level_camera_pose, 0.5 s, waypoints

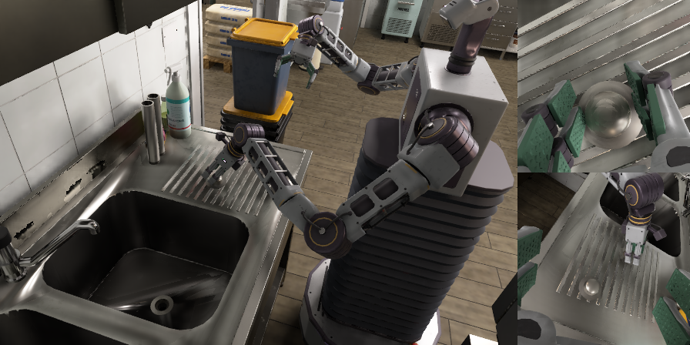R 155 528 1256, -29 58 -76, -96 -23 19, 112. L -104 793 1038, -49 84 24, 45 0 89, 52. Camera 1677, 4 60 80, 100 -7 0
R539632564471558424404477519112 L474698510451584524545500589052

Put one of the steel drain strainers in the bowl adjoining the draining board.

R539632564471558424404477518112 L474695510451584524544501590036
